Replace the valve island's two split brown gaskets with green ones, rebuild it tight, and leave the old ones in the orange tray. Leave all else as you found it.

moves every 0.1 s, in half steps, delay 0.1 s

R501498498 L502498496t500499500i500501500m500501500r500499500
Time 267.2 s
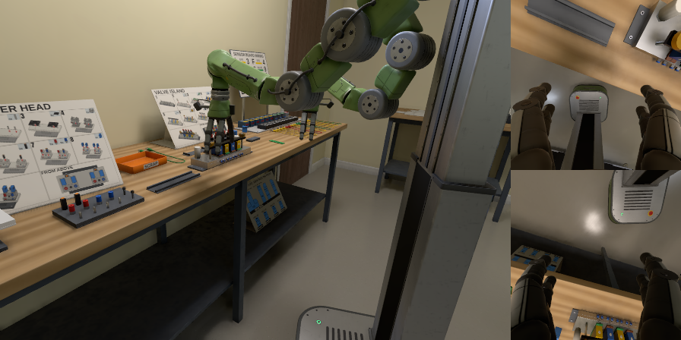C520 R557567548500600500478500403126t518426647i518574647m482574647r482426647e601528489 L473567491500600500522500597126t518574647i518426647m482426647r482574647e530517440

R494498508t500506500i500494500m500494500r500506500 L506490490t500494500i500506500m500506500r500494500
R484498524t500512500i500489500m500489500r500511500 L513478479t500488500i500512500m500512500r500488500
R472498536t500511500i500489500m500489500r500511500e471492538 L520466467t500489500i500511500m500511500r500489500
R464498546t500509499i500490499m500490499r500510499 L525456456t500491500i500511500m500511500r500489500
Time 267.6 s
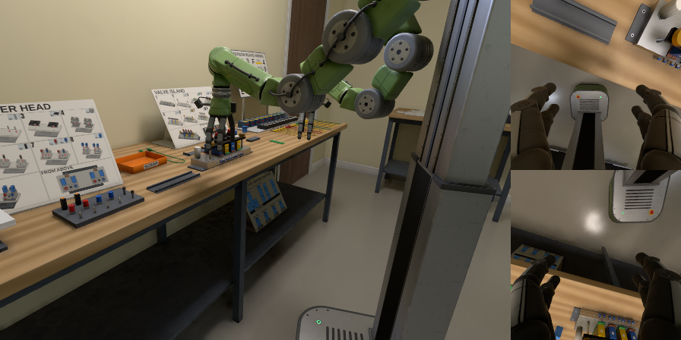C520 R554567552500600500478500403113t518436647i518565647m482565647r482435647e599528492 L475564489500600500522500597113t518564647i518436647m482436647r482564647e531518439

R462498549t500506500i500489500m500489500r500511500 L526454452t500494500i500511500m500511500r500489500
R468496535t500505500i500489500m500489500r500511500 L519466465t500495500i500511500m500511500r500489500
R478494517t500505500i500488500m500488500r500512500 L514474476t500495500i500511500m500511500r500489500e510482487
R482494506t500507500i500489500m500489500r500511500 L514478477t500493500i500511500m500511500r500489500e512470486
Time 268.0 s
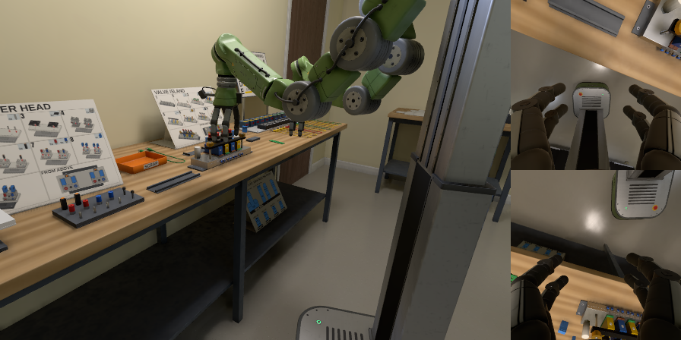C520 R547567561501600499478500403092t518444647i518552647m482552647r482448647e592527502 L479556481499600501522500597091t518556647i518449647m482449647r482551647e534522434

R483496504t500508500i500489500m500489500r500511500 L517474475t500492500i500511500m500511500r500489500e514472482
R483496504t500508500i500488500m500488500r500512500 L514474477t500492500i500511500m500511500r500489500e510480487
R482496506t500509500i500488500m500488500r500512500 L510478480t500491500i500512500m500512500r500488500e509480489
R482496508t500509500i500488500m500488500r500512500 L510480480t500491500i500512500m500512500r500488500e510478487
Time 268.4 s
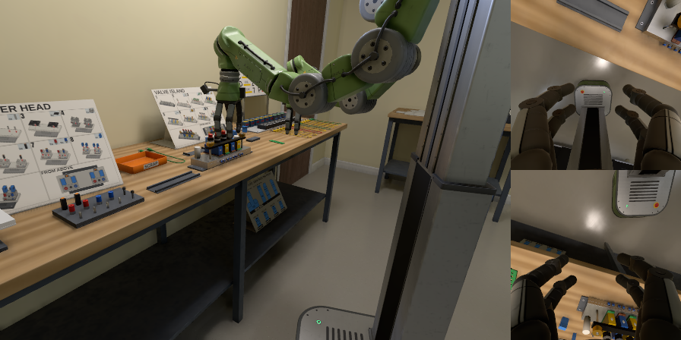C520 R543566562500600500478500403068t518454647i518537647m482537647r482463647e589526504 L482551476500600500522500597068t518546647i518462647m482462647r482538647e537517431

R479496504t500509500i500488500m500488500r500512500 L511478479t500491500i500512500m500512500r500488500e512478486
R463490485t500511500i500487500m500487500r500513500e486490507 L521464465t500489500i500513500m500513500r500487500e521464474
R445484460t500512500i500494500m500494500r500506500e485486500 L529448451t500488500i500506500m500506500r500494500e532448464
R436478435t500512500i500495500m500495500r500506500e486480492 L528450453t500487500i500506500m500506500r500494500e531450467
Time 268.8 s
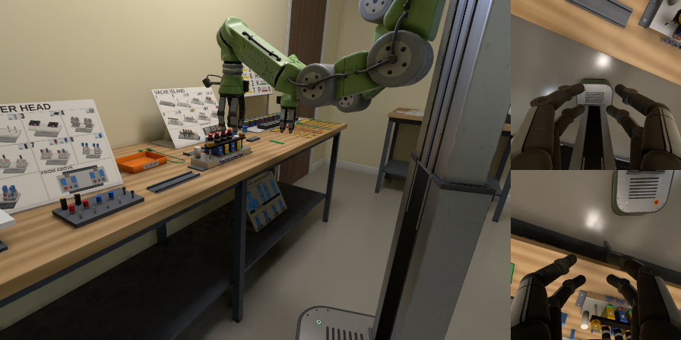C520 R535565561501600500478500403040t518467647i518523647m482523647r482477647e586525507 L485545471500600500522500597040t518533647i518477647m482477647r482523647e541512426

R436476419t500512500i500497500e488476486 L521466465t500493499i500502499m500502499r500498499e520462478
R437478418t500509497i500483494m500483494r500517494e488480488 L510482480t500490497i500518494m500518494r500482494
R440482425t500502500i500499500m500499500r500501500e484482491 Lt500498500i500501500m500501500r500499500
R453486442t500501501i500503501e485486494 Lt500496499i500505499m500505499r500495499
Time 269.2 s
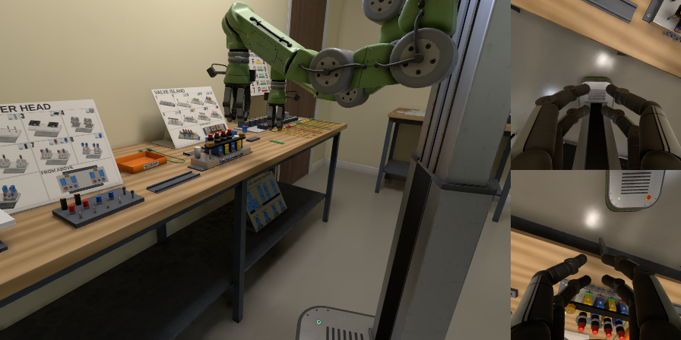C520 R523561547501600501478501403020t518480646i518516646m482516646r482484646e583521505 L489539465500600500522500597022t518522646i518484645m482484645r482516645e546504421

R469490459t500500501e489494495 Lt500499501i500493502m500493502r500507502
R487494479e494500500
Rm500501500e498502499 Lt500500501
R503498497r500499500 Li500498501m500498501r500502501
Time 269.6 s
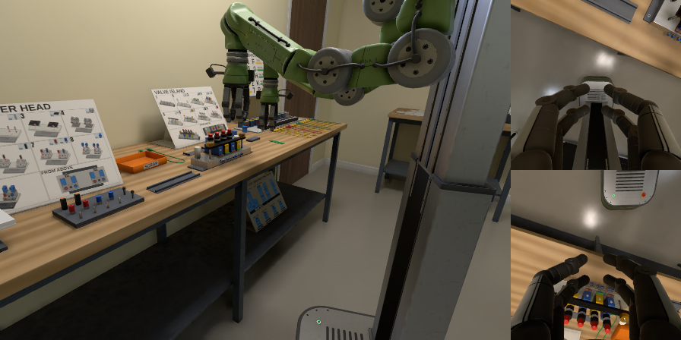C520 R516559538500600500478500403022t518481646i518519647m482519647r482482647e581519504 L488539465500600500522500597021t518519646i518482646m482482646r482518646e546504421

hold
hold
L501500498
hold
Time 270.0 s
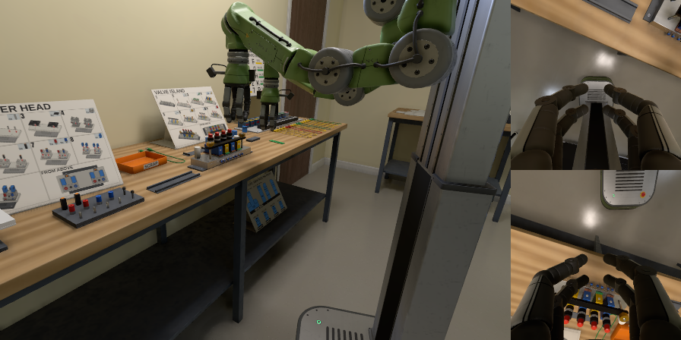C520 R516559538500600500478500403022t518481646i518519647m482519647r482481647e581519504 L489539465500600500522500597022t518519647i518481647m482481647r482519647e546504421

L503500497
hold
L503498497
hold
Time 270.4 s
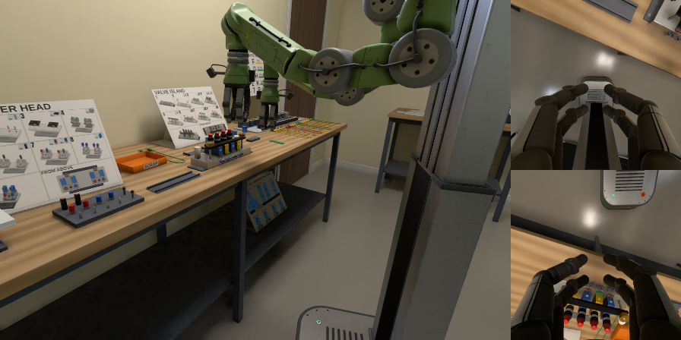C520 R516559538500600500478500403022t518481646i518519647m482519647r482481647e581519504 L489539465500600500522500597022t518519647i518481647m482481647r482519647e546504421

hold
B502498497
B510492486
B522483470
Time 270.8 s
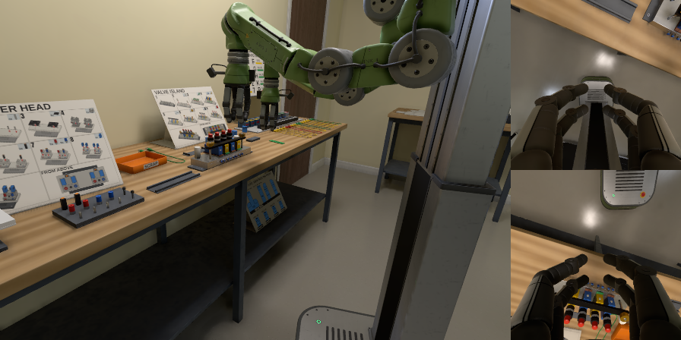C520 R516559539500600500477500403022t518481646i518519647m482519647r482481647e581519504 L489539466500600500523500597022t518519647i518481647m482481647r482519647e546504421

B532475455
B540468444
B545463438
B546461436
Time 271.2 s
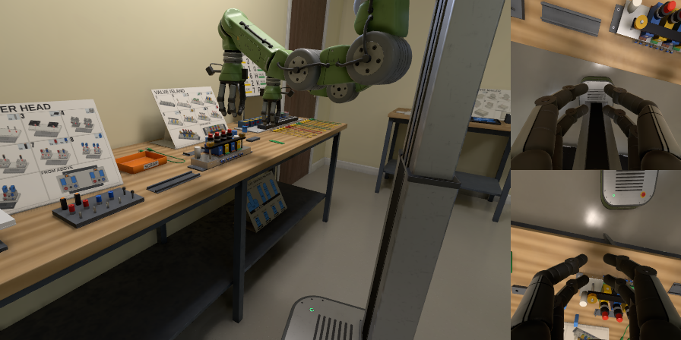C520 R519559565500600500463500407022t518481646i518519647m482519647r482481647e579519519 L482539496500600500537500593022t518519647i518481647m482481647r482519647e534504442

B543463439
B537469447
B528477459
B517486474
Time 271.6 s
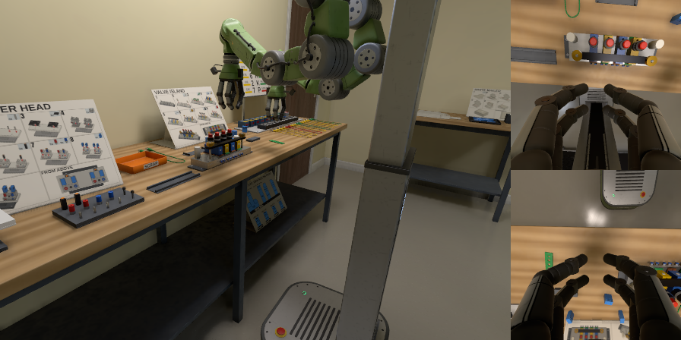C520 R528560599500600499448499414022t518481646i518519647m482519647r482481647e579519542 L479540538500600499552501585022t518519647i518481647m482481647r482519647e521504473

hold
hold
hold
hold
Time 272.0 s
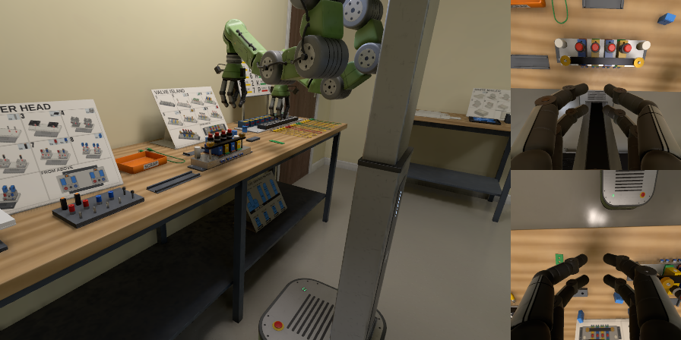C520 R531559601500600500446500416022t518481646i518519647m482519647r482481647e581519547 L480539542500600500554500584022t518519647i518481647m482481647r482519647e519504481

hold
hold
hold
hold
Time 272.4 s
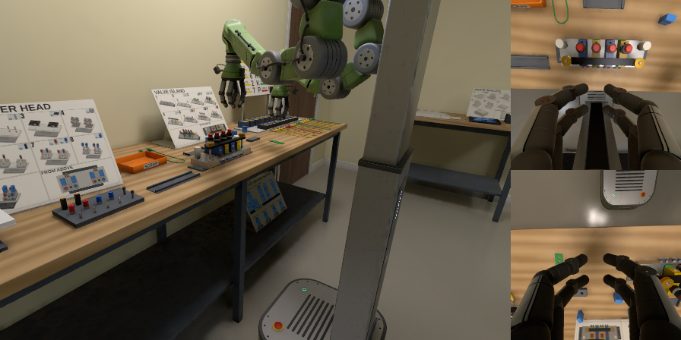C520 R530559602500600500446500416022t518481646i518519647m482519647r482481647e580519547 L480539542500600500554500584022t518519647i518481647m482481647r482519647e519504482

hold
hold
R500500496 L500500496
R500510500e497510503 L500510500e497510503
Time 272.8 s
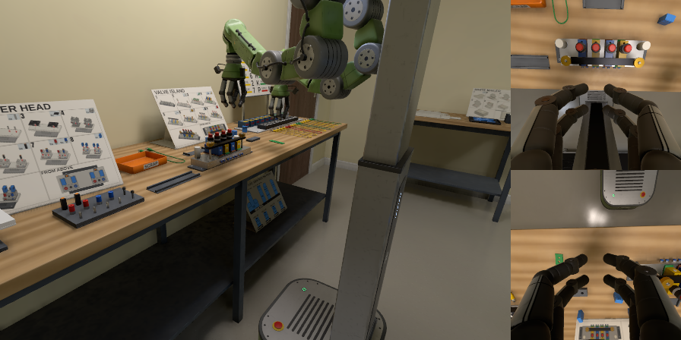C520 R531559602500600500446500416022t518481646i518519647m482519647r482481647e580519547 L480539542500600500554500584022t518519647i518481647m482481647r482519647e519504482

R500524500e499524502 L500524500e499524502
R500536500e500538500 L500538500e500538500
R501548498e500546500 L501548498e500548500
R502552496e500550500 L502552496e500554500
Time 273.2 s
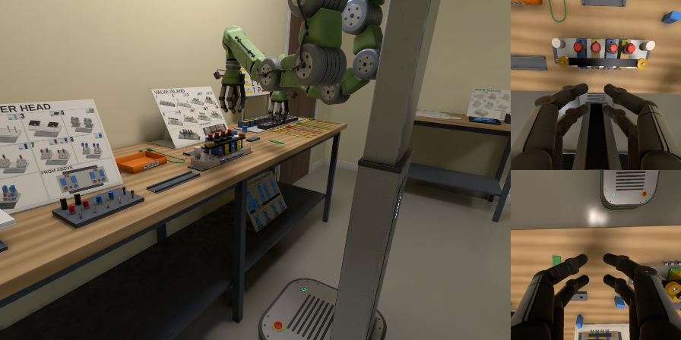C520 R530564602500600500446500416022t518481646i518519647m482519647r482481647e580524547 L480544543500600500554500584022t518519647i518481647m482481647r482519647e519509482

R502548496e500550500 L502548496e500550500
R501544498e499548502 L502546496e499546502
R501542498e499544502 L501544498e499544502
R501542498e499542502 L501542498e499544502
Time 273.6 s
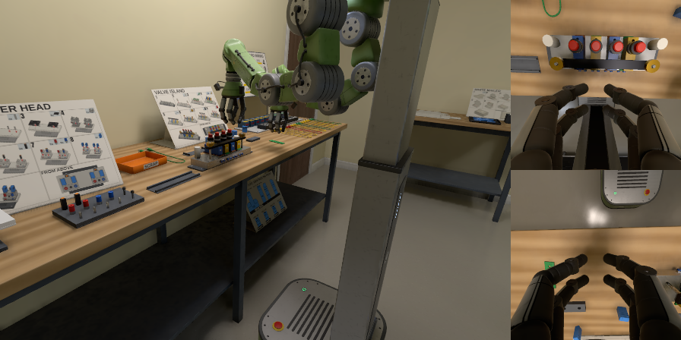C520 R530576602500600500446500416022t518481646i518519647m482519647r482481647e580535547 L480556542500600500554500584022t518519647i518481647m482481647r482519647e519519482

R501540498e499542502 L501540498e499542502
R501540498e499542502 L501538498e500542500
R501534498e499538502 L502534496e499538502
R501522498e497530503 L502522496e497528501
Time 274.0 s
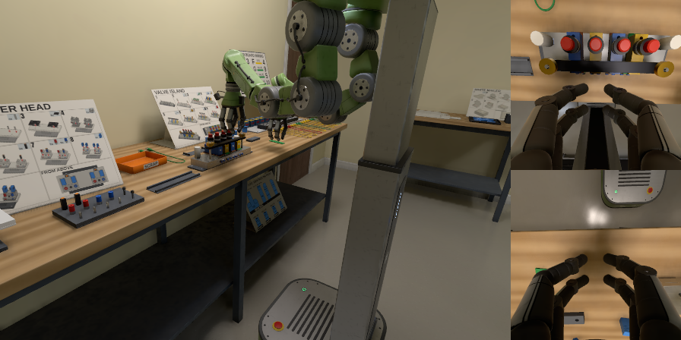C520 R530586602500600500446500416022t518481646i518519647m482519647r482481647e580544547 L480565542500600500554500584022t518519647i518481647m482481647r482519647e519529482

Le499510502
Re497504501 Le497502501
hold
hold
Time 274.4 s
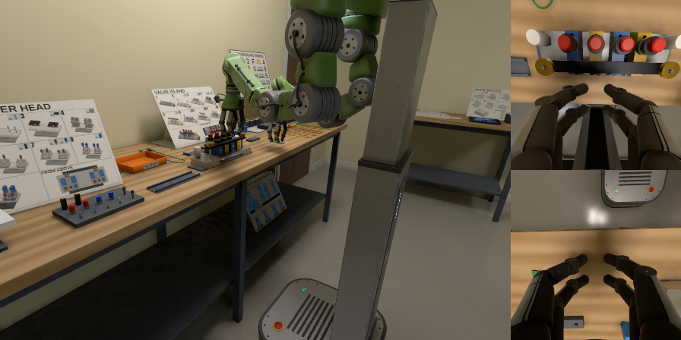C520 R530587602500600500446500416022t518481646i518519647m482519647r482481647e580548547 L480567542500600500554500584022t518519647i518481647m482481647r482519647e519532482

L501500498
R498498495500506500500 L497500497
R488492488500520500500 L485498489500504500500
R472484480500540500500 L468496478500510500500
R455474468500564500500 L447494465500516500500
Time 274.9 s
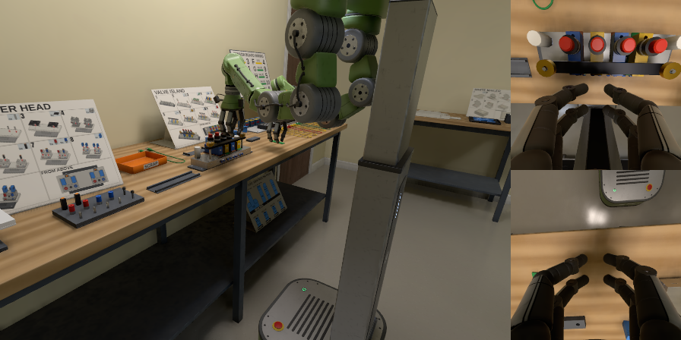C520 R529587601500600500440500420022t518481646i518519647m482519647r482481647e579548548 L479567542500600500555500583022t518519647i518481647m482481647r482519647e518532482

R441466460500582500500 L435492458500518500500
R432462455500594500500 L432490455502518501500
R430462454500600500500 L439492460502518501500
R431462452500602500500 L457494469500514500500
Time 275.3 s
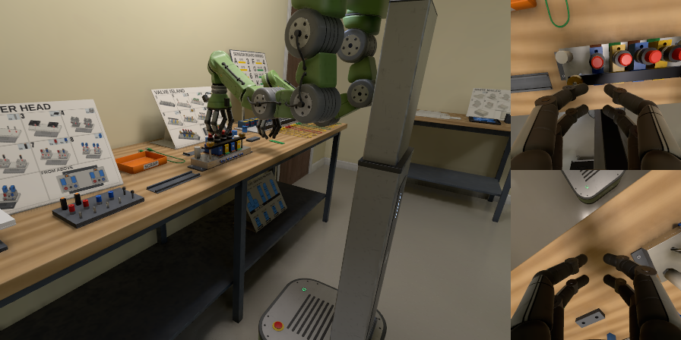C520 R517580594500600500406500465022t518481646i518519647m482519647r482481647e574546549 L466566534500600500565500576022t518519647i518481647m482481647r482519647e514529479

R431460452499600502500 L475496481499508502500
R430460454499600502500 L490496492
R432460455499600502500 L499498497
R437464459499594502500
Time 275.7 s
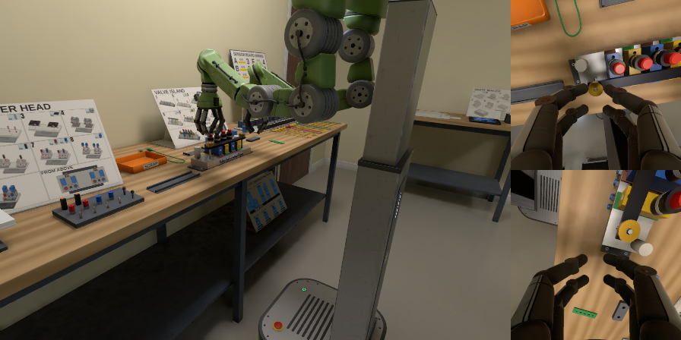C520 R502572583501600500408501539022t518481646i518519647m482519647r482481647e565537549 L459565530500600500571500571022t518519647i518481647m482481647r482519647e511528478

R446470463499580502500
R459476472501560503500
R475484481501538503500
R490492492499518502500
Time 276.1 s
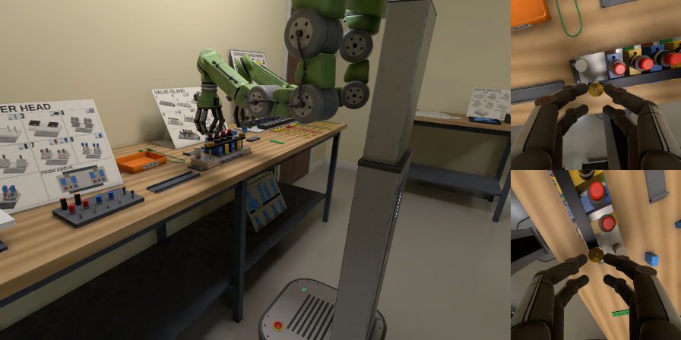C520 R490566576501600500445500583022t518481646i518519647m482519647r482481647e556531549 L459565530500600500571500571022t518519647i518481647m482481647r482519647e511528478

R501496498
hold
hold
hold
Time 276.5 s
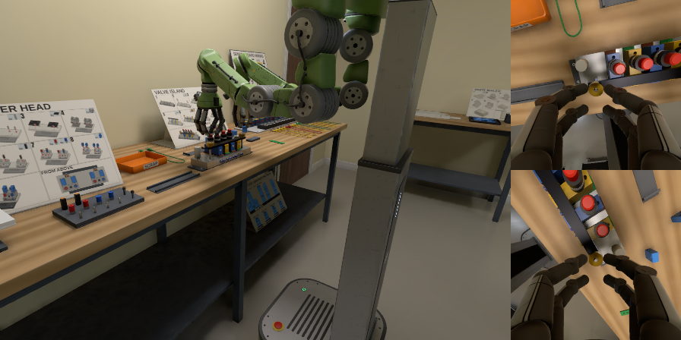C520 R488565575500600500452500588022t518481646i518519647m482519647r482481647e555530549 L459565530500600500570500571022t518519647i518481647m482481647r482519647e511528478

hold
hold
L503498499
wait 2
R503512499 L503512499
R503528499t500502500i500497500m500497500r500503500 L503528499t500497500i500503500m500503500r500497500
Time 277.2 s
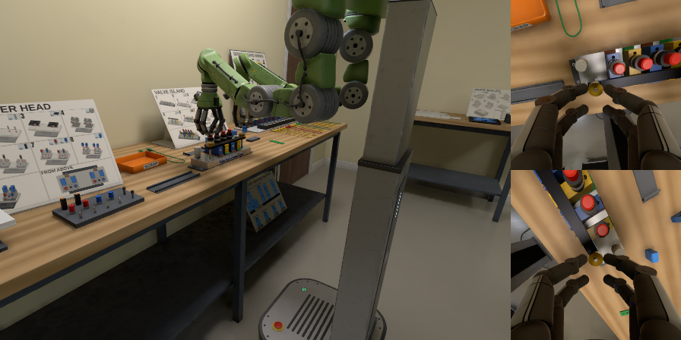C520 R488565575500600500451500587022t518481646i518519647m482519647r482481647e555530549 L459565530500600500570500571022t518519647i518481647m482481647r482519647e511528478

R503536499t500504500i500495500m500495500r500506500 L503536499t500495500i500505500m500505500r500495500
R503534499t500504500i500495500m500495500 L501534498t500495500i500505500m500505500r500495500
R503524499t500504500i500495500m500495500r500506500 L501524498t500495500i500506500m500506500r500494500
R503512499t500504500i500495500m500495500r500506500 L501514498500500500500t500495500i500506500m500506500r500494500
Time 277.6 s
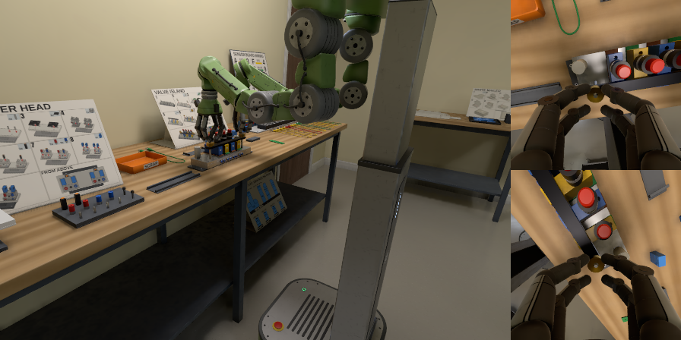C520 R488572575500600500451500587015t518484646i518515647m482515647r482485647e556536549 L459572530500600500571500571014t518514647i518485647m482485647r482515647e511533478

R503506499t500504500i500495500m500495500r500506500 L503506499t500495500i500506500m500506500r500494500
R503504499t500504501i500495500m500495500r500506500 L503504499t500495500i500506500m500506500r500494500
R503504499t500504501i500499500m500495500r500506500 L503504499t500495500i500506500m500506500r500499500
Rt500499500m500494500r500501500 L503506499t500498499i500503498m500504498r500496498
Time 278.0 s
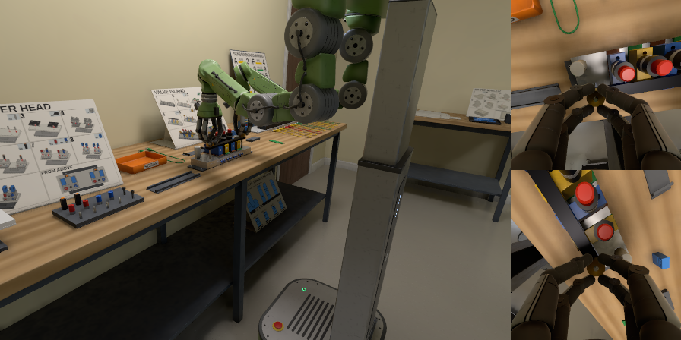C520 R488574575500600500451500587006t518489647i518511647m482510647r482491647e556538549 L459574530500600500570500571002t518509647i518491647m482490648r482509647e511534478

R502506501t500504498i500492497m500494497r500507497 Lt500495497i500509495m500510495r500490495
Rt500509495i500485493m500489494r500513493 Lt500491495i500515492m500515492r500484492
R503506499t500513494i500481491m500486492r500518490 L503506499t500490495i500517492m500516492r500483492
R503506499501496498500 L503506499500496500500
